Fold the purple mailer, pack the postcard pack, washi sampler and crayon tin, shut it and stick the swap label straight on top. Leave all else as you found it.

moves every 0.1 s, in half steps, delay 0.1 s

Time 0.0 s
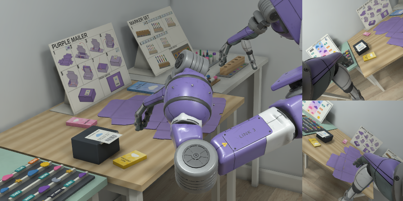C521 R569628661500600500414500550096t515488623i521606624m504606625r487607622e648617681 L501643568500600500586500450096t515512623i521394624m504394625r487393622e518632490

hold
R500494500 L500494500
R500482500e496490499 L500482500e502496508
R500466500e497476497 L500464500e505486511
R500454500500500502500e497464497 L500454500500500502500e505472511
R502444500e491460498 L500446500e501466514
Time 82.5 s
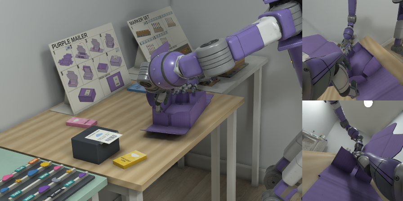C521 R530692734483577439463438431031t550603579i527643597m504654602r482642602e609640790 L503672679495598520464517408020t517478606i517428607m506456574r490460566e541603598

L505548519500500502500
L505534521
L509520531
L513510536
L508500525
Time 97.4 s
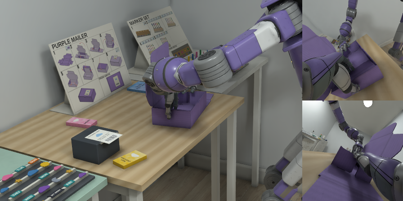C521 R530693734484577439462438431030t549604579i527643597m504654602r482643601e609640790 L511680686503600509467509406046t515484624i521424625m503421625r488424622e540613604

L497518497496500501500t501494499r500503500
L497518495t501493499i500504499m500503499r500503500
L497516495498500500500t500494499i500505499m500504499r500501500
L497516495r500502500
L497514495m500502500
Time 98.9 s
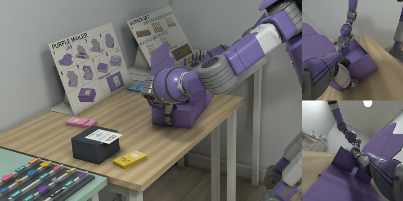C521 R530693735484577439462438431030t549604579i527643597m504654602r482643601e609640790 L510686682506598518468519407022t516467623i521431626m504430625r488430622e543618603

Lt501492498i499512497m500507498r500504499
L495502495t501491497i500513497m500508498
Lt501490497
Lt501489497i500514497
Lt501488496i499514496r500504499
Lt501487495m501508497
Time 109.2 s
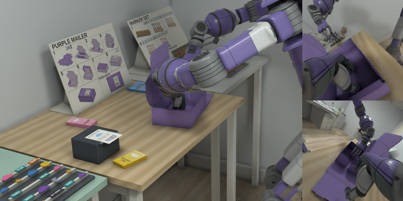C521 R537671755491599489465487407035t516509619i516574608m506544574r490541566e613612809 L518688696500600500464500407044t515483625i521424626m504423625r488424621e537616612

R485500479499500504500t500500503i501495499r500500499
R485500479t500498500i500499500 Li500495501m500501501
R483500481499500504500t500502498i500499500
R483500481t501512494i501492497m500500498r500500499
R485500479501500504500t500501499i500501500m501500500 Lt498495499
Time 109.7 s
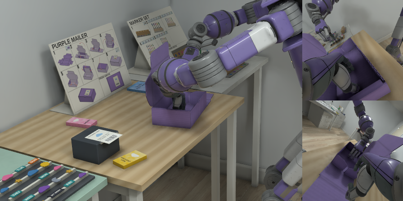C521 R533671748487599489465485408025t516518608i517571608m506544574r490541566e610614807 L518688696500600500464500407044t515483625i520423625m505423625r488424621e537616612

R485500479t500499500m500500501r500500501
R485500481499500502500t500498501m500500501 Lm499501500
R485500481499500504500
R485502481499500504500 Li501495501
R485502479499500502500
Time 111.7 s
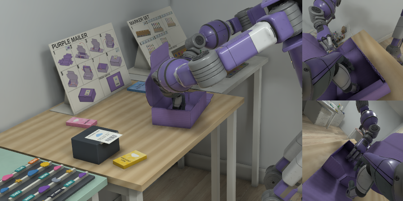C521 R527676735481598489465483408021t516522606i517572608m506544574r490541566e603620802 L518688696499600500465500406044t516483625i521423625m504424625r488424621e537616612

R538494573497498488500
R540514581499498486500e544476520
R538528581498498484500e534482515
R531544571499498486500 Lm500498500
R524556556502498489500
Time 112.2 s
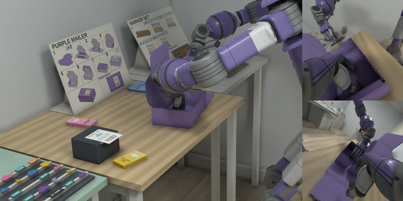C521 R537674752489599488464485408021t516522606i517572608m506544574r490541566e614613809 L518688696500600501465500406044t516483624i521423625m504424625r488424621e537616612

R512564534504500493500 Lt495495499i501498500
R504560516505500495500
R499534504 Li501499501m500499501
R498510500
hold
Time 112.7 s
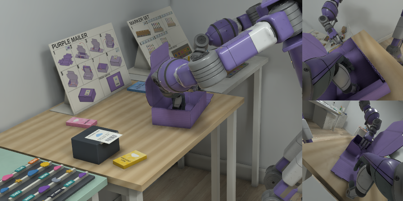C521 R542688763496599490464489407021t516522606i517572608m506544574r490541566e615617807 L518688696500600500465500406044t515483624i521423625m504423625r488424621e537616612

Lt495495500
R496504501
R497514503 Lt496496500
R497522503502502500500
R496522501
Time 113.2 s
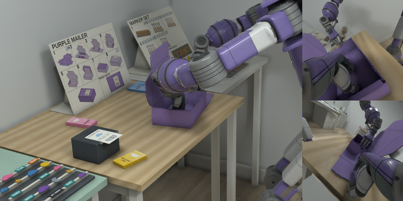C521 R542690763496599490464489407021t516522606i517572608m506544574r490541566e615618807 L518688696500600501465501406043t514482624i521424626m504424625r488424621e537616612

R496518499500500500500 Lt497497500
R494510493
R493504489
R492504485t500499500 Li500498500
R493502487 Lt498498500
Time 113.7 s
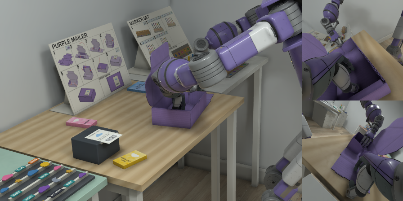C521 R541693762496599491464490407021t517522606i517572608m506544574r490541566e614619806 L518688696500600501465500406043t514482624i521424626m504424625r488424621e537616612

R495504489
R496504493
Rt500502500
Rt500503500
R497498495
R497494495t500504499 Lt499498500
R497490495 Lm499497501
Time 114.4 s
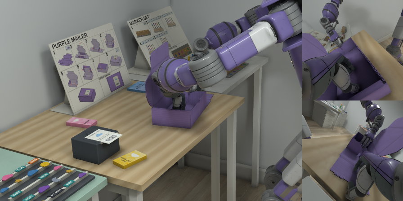C521 R541692761496600491464490407024t516519607i517572608m506544574r490541566e614620806 L518688696499600500465500406043t514482624i521424625m504424625r488424621e537616612

R497484495t500505498 Lt499499500
R496480493 Li500498501
R493478489t501506498e497486505
R492474485
R492470481t500507497
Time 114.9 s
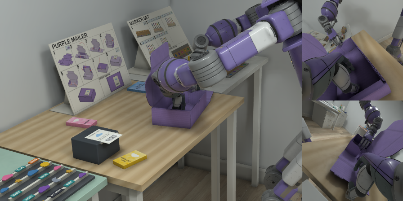C521 R541688761496600491464490407024t517519607i517572608m506544574r490541566e614617807 L518688696500600500465500406043t514482624i521424625m504424625r488424621e537616612

R491470478 Lt500499500
R492476483498500500500t500507497 Lm500497501
R501492504490500502500t500507498 Li500497501
R507512523485500506500
R508530527487500505500t500501501 Lm501497500
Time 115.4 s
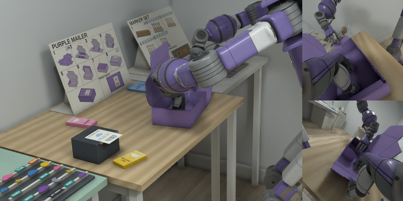C521 R540681758495599488464487408019t517524605i517572608m506544574r490541566e614615808 L518688696500600501465501407043t514482624i521424625m504424625r488424621e537616612

R505536519488500503500t500496502
R500540510490498502500
R498538500494500501500t500497501
R493522489496500501500 Lt501499500i500497500
R490506484 Lm500501500
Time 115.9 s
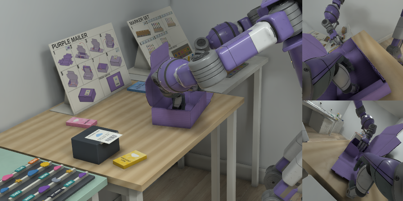C521 R541690762492597479465477409020t517523606i517572608m506544574r490541566e617621806 L518688696500600501465501406044t514482624i521424626m505421625r488424621e537616612

R489500480
R490494476 Lt501499501m499499501
R490482476498500500500e493490504 Lt501495500i500501500m499500500
R490470476t499504498 Lt501488499i500504500m500501500
R490464476496500501500t499505498 Lt501483498i500505500m500502500
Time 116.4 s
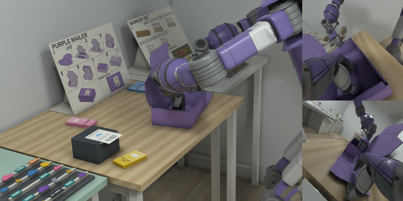C521 R540689759491597478465476410024t517518608i517572608m506544574r490541566e615620806 L518688696499600500464500407045t515485624i521427625m504423625r488424621e537616612

R490462474t499505498
R489460470496500501500t499506498 Lt501485498i500503500
R486460468 Lt501490499i500501500
R487460470t500505499 Lt501494499i500499500
R486460468t500504500 Lt501496500
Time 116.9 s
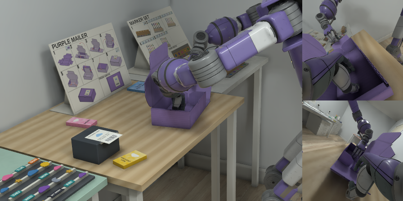C521 R538678753490596476465474410022t516521605i517572608m506544574r490541566e615617807 L518688696499600500465500406040t515481624i521428625m504425625r488424621e537616612

R486462466498500500500 Lt501497500i500499500m500500501
R483464461 Lt501498501i500498501m500499501
R482466459
R482470459e474492496 Lt501499500i500497501
R482476457t501501500e470494493
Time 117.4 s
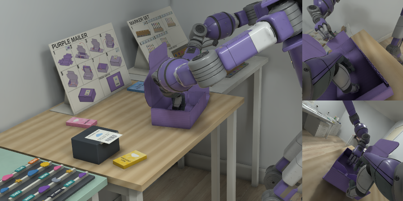C521 R535669745490596475465473410020t516523606i517572608m506544574r490541566e611615807 L518688696499600500465499407040t515482624i521428624m504425625r488424621e537616612

R478480452t501501501e467500489
R480484451e466504487
R481490453t500500501e466504485
R480498451 Lt500499501
R478502450t500499500
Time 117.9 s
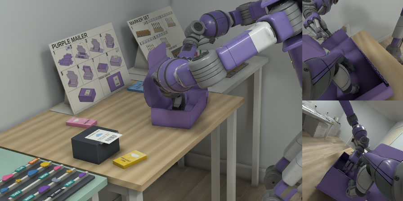C521 R530662733490596475465473410019t517524606i517572608m506544574r490541566e602615804 L518688696499600500464500407040t515482624i521428624m504425625r488424621e537616612

R478506450
R483506463
R500502508502500500500
R515498546t500499501
R521496561501500498500
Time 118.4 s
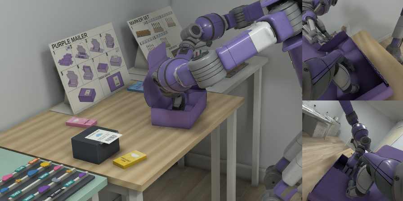C521 R526662723490596476465474410020t517523606i517572608m506544574r490541566e596617801 L518688696499600500464500407040t515482624i521428625m504425625r488424621e537616613

R521498561503500497500
R521500561503500497500t500499500e539478524
R522502567503500497500
R522502569505500497500
R521494565507500496500
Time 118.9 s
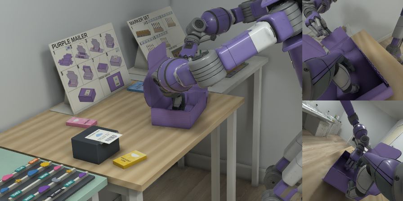C521 R533662740491597478464477410022t517521607i517572608m506544574r490541566e607612807 L518688696499600500465499407040t515482624i521428624m504425625r488424621e537616613

R516466550507498496500t500501500
R510448535507498496500
R504466516
R497490505502500500500
hold
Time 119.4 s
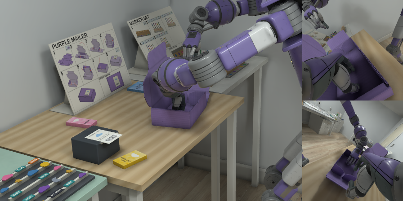C521 R538654752494599484465483408021t517522607i517572608m506544574r490541566e614606811 L518688696499600500465499407040t515482624i521428625m504425625r488424621e537616613

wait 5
Ri500501501
Rt501497505i499505507m500500506r500499502
Rt501487514i500517515m499506525r500499518
Rt500475516i502527515m498531545r498516544
Rt500472510i504525507m498555541r498548551
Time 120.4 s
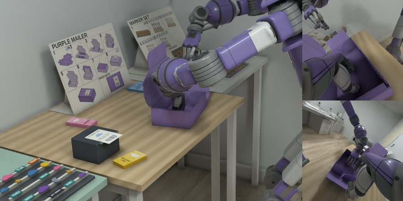C521 R537654752494599484465483408030t518517614i516580617m505544585r490539572e613606811 L518688696499600500465499407040t515482624i521428625m504425625r488424621e537616613

Rt499480502i503510501m499549521r498560532
Rt498491499i503505499m500529503
Rt498497499m500514500r500520499
Rm500507500r500511499
R499504502t499503501i500492501m500493500r500497499
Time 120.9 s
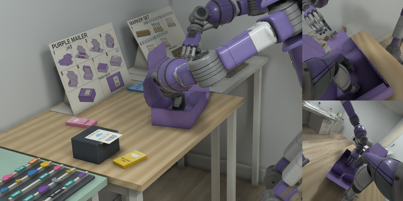C521 R537654752494599484465483408096t516488623i521606624m504603625r487600622e613606811 L518688696499600500465499407040t515482624i521428624m504425625r488424621e537616613

R502508510496502501500t500509501i500488501m500488500r500490499
R504512516492502502500t500514501i500488500m500488500r500489499
R504512516493500504500t500513500i500488500m500488500r500490500
R505512513493500504500t500511500i500487500m500488500r500487500
R506512515490502502500t500512500i500487500m500488500r500487500
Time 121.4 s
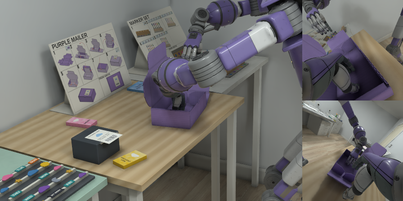C521 R539656754492598480464479409073t515502624i521590625m504590625r488591621e616606811 L518688696499600500465499407040t515482624i521428624m504425625r488424621e537616613

R506514515490502502500t500512500i500488500m500488500r500488500
R504514516493500504500t500511500i500488500m500488500r500488500
R503512514493500504500t500510500i500488500m500488500r500488500
R506512515492500502500t500510500i500495500m500495500r500495500
R506512515492500502500t500506500m500498500r500496500
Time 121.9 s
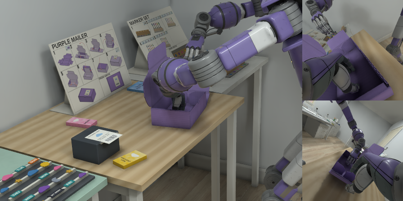C521 R540659758488595473464470411036t515519625i521569625m504570625r488570621e621607811 L518688696499600500465499407040t515482624i521428625m504425625r488424621e537616613

R506514515492502502500t501511497i500492498m500495498
R504514516492502502500t500502500i500498500m500497500
R504512516491500504500t500507498i500497499m500498499
R505512513491500504500t499496501i500503501m500501501
R505514511492500502500t500503500i500499500m500499500
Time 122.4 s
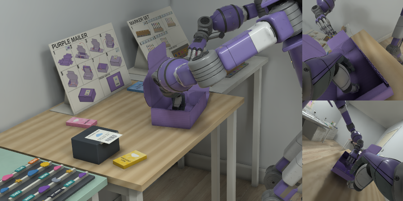C521 R542662762485593465465462414020t515529624i521564625m504565625r488566621e625608811 L518688696499600500465499407040t515482624i521428624m504425625r488424621e537616613

R505514511494500501500t501513496i500492498m500496499
R505516511492500502500t500499500i500501500m500501500
R503516514492502502500t499494502i500504501m500502501e502502500
R503516512492502502500
R503514512495500503500
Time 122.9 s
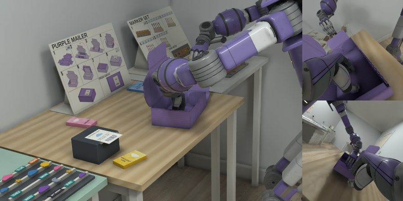C521 R544665764483589459465455418019t515531623i521564625m504565625r488566621e626610811 L518688696499600500465499407040t515482624i521428624m504425625r488424621e537615613

R502516508495500503500
R500516502496500501500
R497516497
R495516495
R495516495
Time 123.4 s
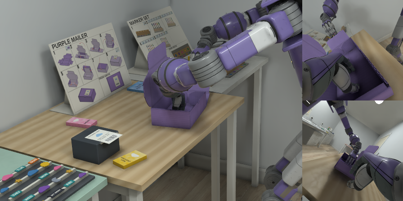C521 R545668766481587455466451420023t514528625i521565625m504566626r488566621e626612810 L518688696499600500465499407040t515482624i521428624m504425625r488424621e537615613

R497514495498500500500
R496514493
R494514493
hold
R498504500
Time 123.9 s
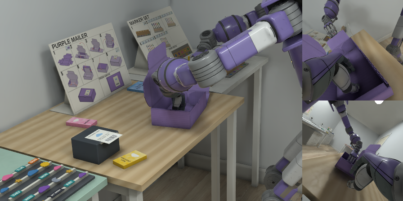C521 R544672764480587454466450420023t514528625i521565625m504566626r488566621e625615809 L518688696499600500465499407040t515482624i521428625m504425625r488424621e537615613

hold
hold
R492494485
R487486470
R484482461
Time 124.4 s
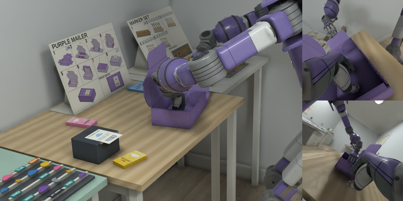C521 R544672763480587454466450420023t514528625i521565625m504566626r488566621e625615809 L518688696499600500465499407040t515482624i521428624m504425625r488424621e537615613

R484480461500502498500
R482480459
R480480458e484496500
R480480458
R482482457
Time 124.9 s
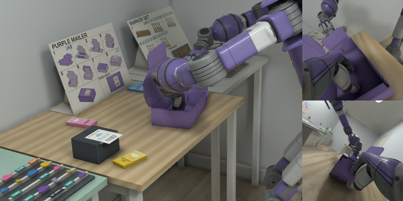C521 R540667751481587454465450420023t514528625i521565625m504566625r488566621e622614809 L518688696499600500464499407040t515482624i521428624m504425625r488424621e537615613

R481488455
R481492453
R480494451
R479498454
R479504456e469508491
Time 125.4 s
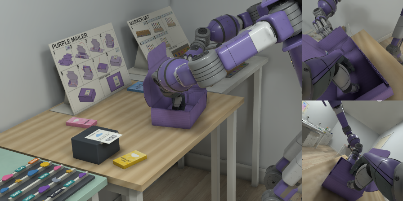C521 R535663739481587454465450420023t514528625i521565625m504565625r488566621e616616808 L518688696499600500465499407040t515482624i521428624m504425625r488424621e537615613

R482508457m499502499
R483516461m500501500
R486520466
R492514481i500502501
R496508493
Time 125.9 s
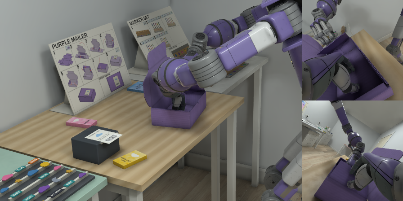C521 R531666727481587454465450421022t514528625i521564625m504566625r488566621e608620804 L518688696499600500465499407040t515482624i521428624m504425625r488424621e537616612

Ri500503501
Ri500504501
Rt501498500i500506501m500501500r500502500
R496504501502500500500t501493500i500513501m500507500r500508500
R496506501504500499500t500487500i501520500m500512500r500513500
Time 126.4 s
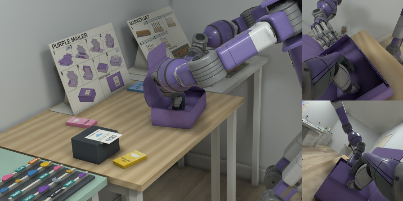C521 R531666727481587454465450420025t515527625i521566626m504567625r488568621e608621804 L518688696499600500465499407040t515482624i521428624m504425625r488424621e537616612

R498508500504500499500i501519499m500511500
R499508502504500499500i500514498
R497508503505500497500
R497508503505500497500i500498500
R499510502505500497500i500492501
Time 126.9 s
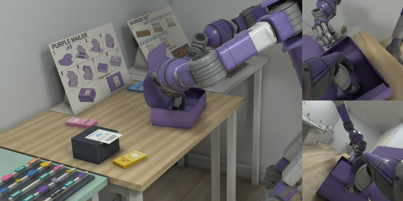C521 R531668728482589458465454419055t515515625i521589624m504580625r487580621e607620804 L518688696499600500465499406040t515482624i521428625m504425625r488424621e537616612

R499512502505500497500i500492501
R493518497509500496500
R490528492517500494500i500498500m500498500
R489532488526500490500
R491532488532500486500e446468490
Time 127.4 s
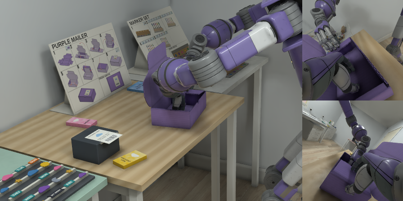C521 R530673727486593467463464414051t515514625i521580625m504580625r487580621e604618804 L518688696499600500465499406040t515482624i521428624m504425625r488424621e537616612

R493530489534500486500m499498500e443464487
R494526493532500486500
R495514497519502492500
hold
R498502500502500500500m500500501
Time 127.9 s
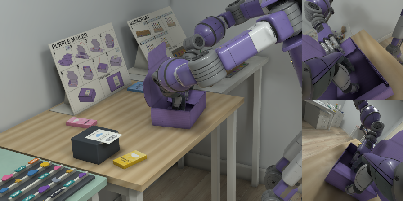C521 R530678726496599490460489409050t515514625i521580625m503578625r487580621e592612800 L518688696499600500465499406040t515482624i521428625m504425625r488424621e537615613

hold
Rm501501500
R496504501t500503500i500498501m501499500r500497500
R499510502501500498500t500505500i500495501r500495500
R499516502503500497500i500495500m500499500r500495500
